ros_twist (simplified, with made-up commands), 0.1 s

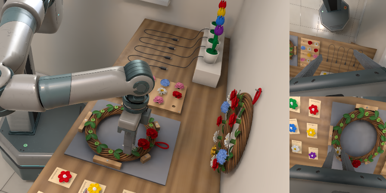R 421 -666 68, 0 0 -100, 35 94 0, 27. L 441 -11 313, 0 0 -100, 0 100 0, 128. Camera 346 -1194 728, 14 75 -65, 99 -8 12

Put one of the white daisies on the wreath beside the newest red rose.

right_twist: {linear: {x: -0.007, y: 0.005, z: -0.030}, angular: {x: 0.00, y: 0.00, z: 0.00}}
right_gripper: {position: 0.024}
left_twist: {linear: {x: 0.002, y: 0.003, z: -0.001}, angular: {x: 0.00, y: 0.00, z: 0.00}}
left_gripper: {position: 0.128}
